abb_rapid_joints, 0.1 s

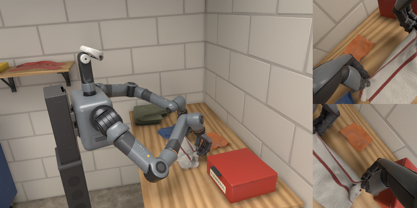R joints 25 38 -24 108 37 -96 37, 553 -222 73, -33 0 -94, 94 0 -33, 0, tips 15 41 123, 24 54 126, 6 45 123, -13 48 120. L joints 73 35 -78 89 66 -69 52, 595 -8 73, -32 11 -94, -88 33 34, 0, tips 16 -35 124, 24 -50 125, 6 -49 125, -13 -48 121. Torso joints 639. Base. Camera -120 -1192 844, 38 85 -37, 90 -43 -6
T_ROB_R: MoveAbsJ [24.6,38.3,-23.9,108.2,37.0,-96.0,36.8], vmax, fine, tool0;
T_ROB_R: g_MoveTo 0.0;
T_ROB_R: Set_thumb [15.1,40.8,122.6];
T_ROB_R: Set_index [24.0,53.6,125.6];
T_ROB_R: Set_middle [5.6,45.3,123.2];
T_ROB_R: Set_ring [-12.6,47.6,120.5];
T_ROB_L: MoveAbsJ [72.6,35.4,-77.5,89.4,66.4,-68.8,51.8], vmax, fine, tool0;
T_ROB_L: g_MoveTo 0.0;
T_ROB_L: Set_thumb [16.0,-34.8,124.1];
T_ROB_L: Set_index [23.7,-49.6,124.7];
T_ROB_L: Set_middle [5.6,-48.5,125.1];
T_ROB_L: Set_ring [-12.6,-47.8,120.8];
Set_torso [638.7];
Set_base [0.0,0.0,0.0];

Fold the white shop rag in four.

T_ROB_R: MoveAbsJ [24.8,38.1,-24.2,107.1,36.7,-95.3,36.7], vmax, fine, tool0;
T_ROB_R: g_MoveTo 0.1;
T_ROB_R: Set_thumb [22.5,77.6,101.0];
T_ROB_R: Set_index [22.0,26.9,112.1];
T_ROB_R: Set_middle [5.6,35.8,117.1];
T_ROB_R: Set_ring [-12.2,48.3,120.4];
T_ROB_L: MoveAbsJ [72.6,34.4,-78.0,87.6,66.3,-68.7,51.1], vmax, fine, tool0;
T_ROB_L: Set_thumb [23.3,-77.7,100.7];
T_ROB_L: Set_index [21.6,-24.8,111.4];
T_ROB_L: Set_middle [5.6,-35.6,117.4];
T_ROB_L: Set_ring [-12.3,-47.8,120.8];
